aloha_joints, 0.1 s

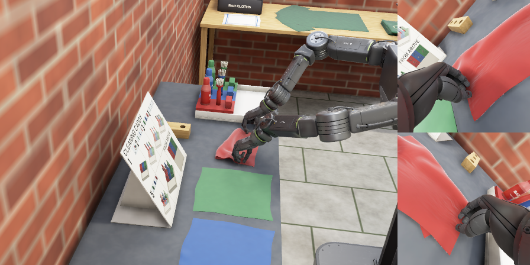R joints 88 31 -121 90 43 -50 92, 594 -142 15, 0 0 -100, 100 -8 0, 10, tips 13 30 104, 20 53 106, 5 50 105, -8 33 55, -18 33 50. L joints 83 25 -113 80 48 -44 72, 620 84 14, 0 0 -100, -99 15 0, 7, tips 13 -31 105, 20 -52 105, 5 -50 105, -8 -34 55, -18 -33 50. Torso joints 761. Base. Camera 637 1603 996, 9 -86 -50, -99 -13 4
[1.442, 0.429, -1.965, 1.388, 0.837, -0.772, 1.262, 0.09, 0.013, -0.031, 0.105, 0.020, -0.052, 0.105, 0.005, -0.050, 0.105, -0.008, -0.034, 0.055, -0.018, -0.033, 0.050, 1.536, 0.544, -2.105, 1.574, 0.748, -0.877, 1.601, 0.12, 0.013, 0.030, 0.104, 0.020, 0.053, 0.106, 0.005, 0.050, 0.105, -0.008, 0.033, 0.055, -0.018, 0.033, 0.050, 0.761, 0.000, 0.000, 0.000]

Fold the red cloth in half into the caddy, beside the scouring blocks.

[1.460, 0.441, -1.958, 1.415, 0.845, -0.790, 1.259, 0.59, 0.012, -0.005, 0.102, 0.020, -0.070, 0.105, 0.005, -0.068, 0.105, -0.008, -0.034, 0.056, -0.017, -0.033, 0.050, 1.555, 0.557, -2.096, 1.604, 0.756, -0.903, 1.608, 0.58, 0.013, 0.008, 0.104, 0.020, 0.074, 0.104, 0.005, 0.071, 0.105, -0.008, 0.033, 0.055, -0.018, 0.033, 0.050, 0.761, 0.000, 0.000, 0.000]
